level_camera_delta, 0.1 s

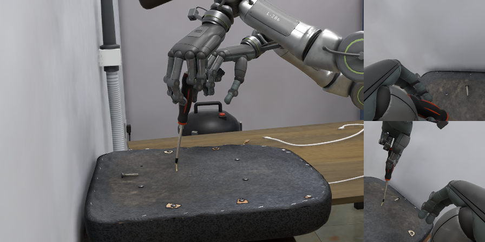R 83 299 1537, -33 87 -37, -78 -47 -42, 44, tips 18 24 148, 28 86 149, 8 86 149, -12 48 79, -26 47 71. L -3 253 1293, -9 100 -4, 67 9 74, 24, tips 16 -34 147, 28 -75 149, 7 -76 149, -12 -52 67, -26 -49 61. Camera 672, -1 23 97, 100 4 0

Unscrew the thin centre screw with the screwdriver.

R500500500500500500501t500500500m500501499r500500499l500500500 L490499495498543498506t500504500i500495500m500494500r500501502l500501502
